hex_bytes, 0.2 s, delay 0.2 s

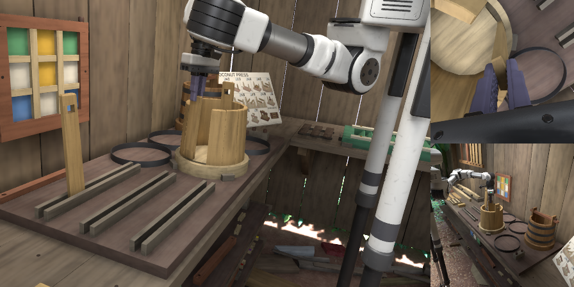R -39 173 1032, -4 100 -4, -74 -6 -67, 12. Base. Camera 430, 3 29 96, 100 -10 0

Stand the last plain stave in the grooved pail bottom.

7FE7FE83A800800800FFD800800800
